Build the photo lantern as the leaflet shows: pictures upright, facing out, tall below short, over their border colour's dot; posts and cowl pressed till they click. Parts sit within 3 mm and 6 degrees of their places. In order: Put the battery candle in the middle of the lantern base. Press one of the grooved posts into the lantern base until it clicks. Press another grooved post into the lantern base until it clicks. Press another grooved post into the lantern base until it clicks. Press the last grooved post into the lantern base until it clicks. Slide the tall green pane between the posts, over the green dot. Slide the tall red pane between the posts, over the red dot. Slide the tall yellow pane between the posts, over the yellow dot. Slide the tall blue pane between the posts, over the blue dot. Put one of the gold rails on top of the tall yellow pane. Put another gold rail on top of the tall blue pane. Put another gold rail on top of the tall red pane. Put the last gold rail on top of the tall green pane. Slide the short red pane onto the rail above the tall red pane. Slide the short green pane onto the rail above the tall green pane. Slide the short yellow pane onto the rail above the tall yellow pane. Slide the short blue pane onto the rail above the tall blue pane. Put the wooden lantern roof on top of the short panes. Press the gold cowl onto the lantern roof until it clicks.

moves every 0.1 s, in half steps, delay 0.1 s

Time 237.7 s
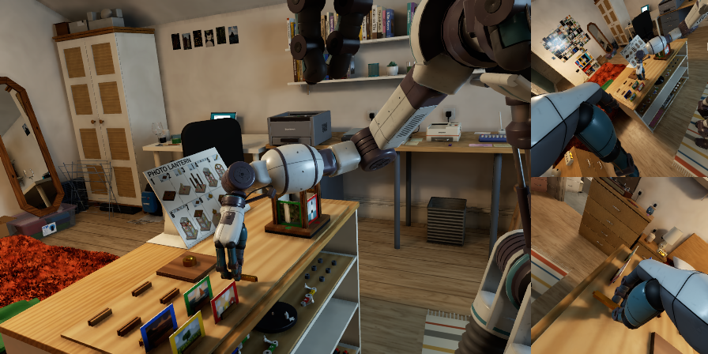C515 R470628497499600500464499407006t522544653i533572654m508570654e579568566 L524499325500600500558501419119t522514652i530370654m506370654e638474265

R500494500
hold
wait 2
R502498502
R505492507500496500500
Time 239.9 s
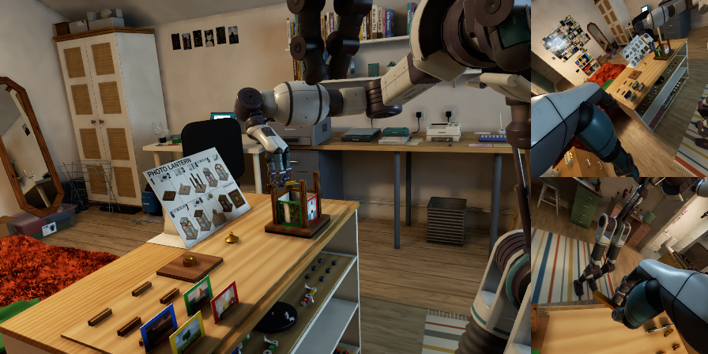C515 R504581548497600496552498415006t521544653i533572654m508570654e594532590 L524499325500600500558501419119t522514652i530370654m506370654e638474265

R564492595500458498500e537434523
R567500600500458498500e539424523
R567500602500460500500e542430520
R566504596500460500500e541446514
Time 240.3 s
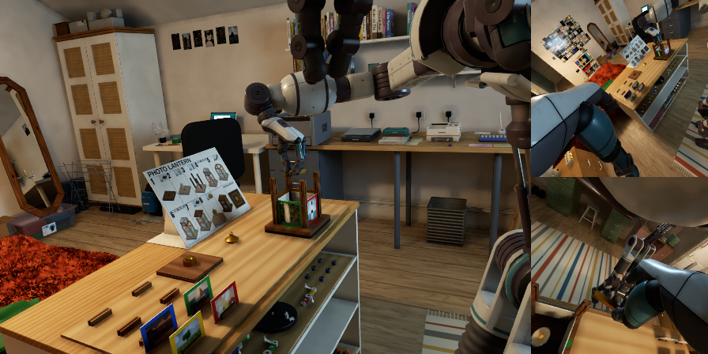C515 R517579567497600494575498434006t521544653i533572654m508570654e603519595 L524499325500600500558501419119t522514652i530370654m506370654e638474265

R561504589502462500500e537454509
R547510571502470498500e527464506
R533518551502480498500
R519524527502488498500
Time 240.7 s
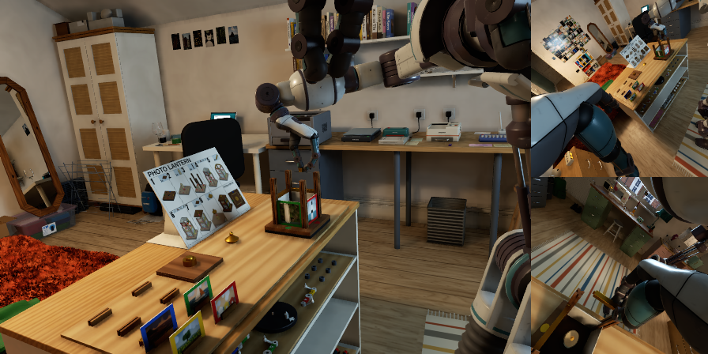C515 R528581583498600493588499453006t521544653i533572654m508570654e610509597 L524499325500600500558501419119t522514652i530370654m506370654e638474265

R505518511
R500510502
hold
hold
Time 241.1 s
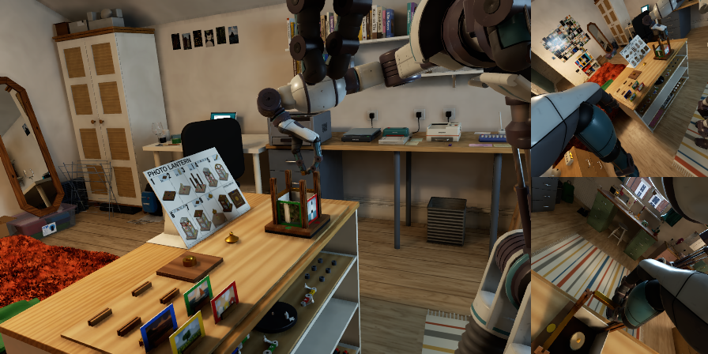C515 R529584585498600493590499456006t521544653i533572654m508570654e611509597 L524499325500600500558500419119t522514652i530370654m506370654e638474265

R500506500
R500512498500500498500
R500514498
R500512500
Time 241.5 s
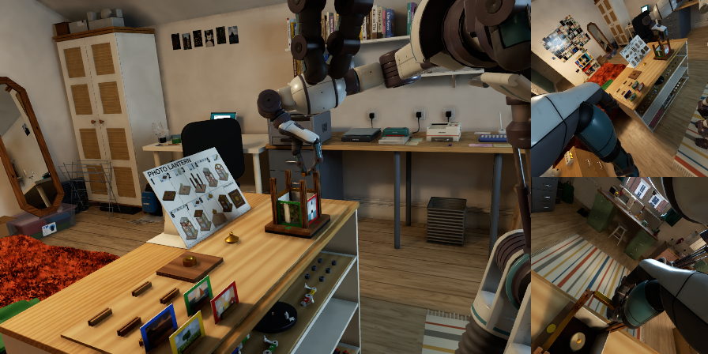C515 R529585585499600494590498456006t521544653i533572654m508570654e611509597 L524499325500600500558500419119t522514652i530370654m506370654e638474265

R501510504
R503508504
R502506502502500498500
R500506500
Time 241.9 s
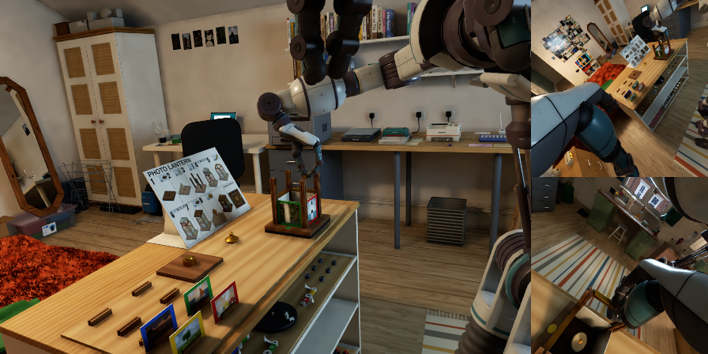C515 R530587586499600494590498456006t521544653i533572654m508570654e610510597 L524499325500600500558500419119t522514652i530370654m506370654e638474265

R498510498506500497500
R496510497509500495500
R499508496
R498504498
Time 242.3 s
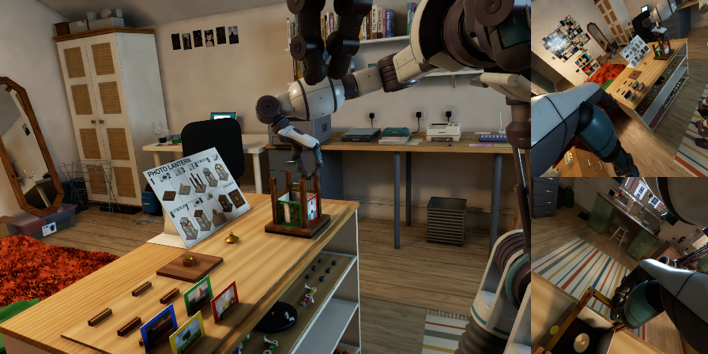C515 R529589585502600498590497456006t521544653i533572654m508570655e609513597 L524499325500600500558500419119t522514652i530370654m506370654e638474265

hold
hold
R500506500
R500514500
